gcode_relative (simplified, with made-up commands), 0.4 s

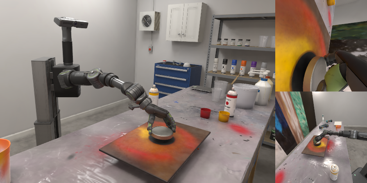R 573 -627 97, 9 -60 -79, 98 18 -2, 83, tips 16 -7 111, 25 103 109, 7 101 114, -11 93 111, -28 91 94. Camera 350 -1432 496, 12 96 -26, 99 -12 4

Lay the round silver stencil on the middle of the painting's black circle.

G91 G1 X1.8 Y2.3 Z-15.7 A-0.4 B-0.1 C0.0 S77.5
